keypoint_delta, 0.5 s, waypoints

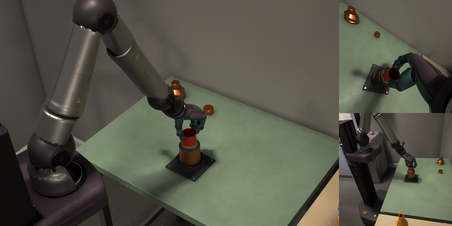R -10 1046 1253, -2 100 1, 76 1 66, 39, tips 15 19 124, 24 73 125, 7 73 125, -10 43 56, -22 42 51. Base. Camera 1183, -4 61 79, 100 7 0

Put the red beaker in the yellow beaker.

R500525499512501512490500493t501511498i500494499m500494498r500500500l501500500
